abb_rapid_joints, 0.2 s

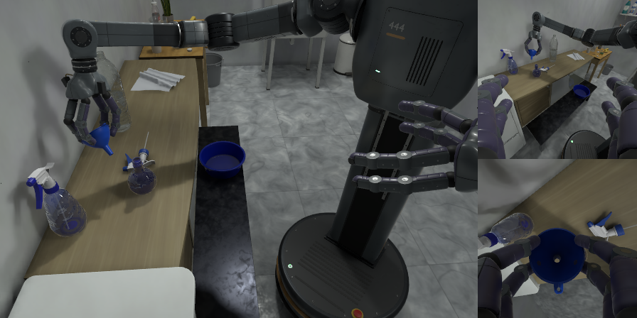R joints 37 65 -15 61 -107 92 -36, 651 -616 1059, 22 16 -96, -93 -27 -25, 53, tips 22 -35 176, 22 37 176, -22 37 175, -22 -38 175. L joints 14 39 0 118 -67 87 -137, 458 87 1279, -5 -95 -32, -100 3 8, 151, tips 22 88 176, 22 -88 176, -22 -88 176, -22 88 176. Torso joints 737. Camera 947 183 1616, -57 -50 -66, -66 75 0
T_ROB_R: MoveAbsJ [36.9,64.5,-14.5,60.9,-107.3,91.7,-35.8], vmax, fine, tool0;
T_ROB_R: g_MoveTo 53.1;
T_ROB_R: Set_thumb [22.4,-35.4,175.6];
T_ROB_R: Set_index [22.1,37.0,176.2];
T_ROB_R: Set_middle [-22.1,36.7,175.4];
T_ROB_R: Set_ring [-22.1,-37.7,175.1];
T_ROB_L: MoveAbsJ [14.5,39.2,0.2,117.7,-67.3,87.1,-136.7], vmax, fine, tool0;
T_ROB_L: g_MoveTo 151.3;
T_ROB_L: Set_thumb [22.1,87.6,175.9];
T_ROB_L: Set_index [22.1,-87.7,175.8];
T_ROB_L: Set_middle [-22.1,-87.7,175.8];
T_ROB_L: Set_ring [-22.1,87.7,175.8];
Set_torso [736.5];

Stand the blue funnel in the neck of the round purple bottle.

T_ROB_R: MoveAbsJ [33.1,67.4,-13.0,69.6,-108.9,91.4,-36.4], vmax, fine, tool0;
T_ROB_R: g_MoveTo 38.3;
T_ROB_R: Set_thumb [22.1,-26.6,173.4];
T_ROB_R: Set_index [22.1,23.1,173.2];
T_ROB_R: Set_middle [-22.1,25.3,173.2];
T_ROB_R: Set_ring [-22.1,-26.7,173.1];
T_ROB_L: MoveAbsJ [14.4,39.2,0.3,117.7,-67.3,87.1,-136.7], vmax, fine, tool0;
